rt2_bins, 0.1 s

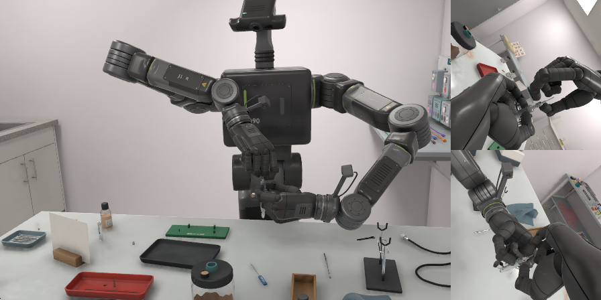R 447 -37 194, 0 3 -100, 82 58 1, 7, tips 17 31 106, 18 62 108, 7 43 71, -10 40 63, -22 40 57. L 437 -41 176, -65 -73 21, -75 67 2, 0, tips 17 -36 106, 19 -55 108, 7 -45 62, -11 -43 55, -23 -42 51. Base. Camera 1377 -72 502, -97 -5 -24, -4 100 -4

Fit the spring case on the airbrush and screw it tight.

0 128 129 128 130 128 152 238 128 128 128 128 128 128 128 128 128 128 128 129 128 128 129 128 128 128 128 128 128 255 128 128 128 128 128 128 128 128 128 128 128 128 128 128 128 128 128 128
